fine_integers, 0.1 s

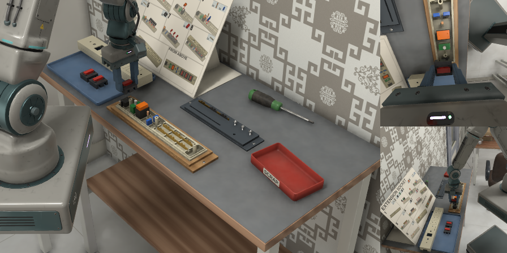R 241 372 82, 0 0 -100, -76 -65 0, 40. Base. Camera 434 -976 951, -1 80 -60, 100 1 -1
24138,37209,8236,-28562,13069,47,3969,0,0,0

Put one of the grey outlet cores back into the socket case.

27901,32996,8236,-28586,13074,2,3663,1,1,1
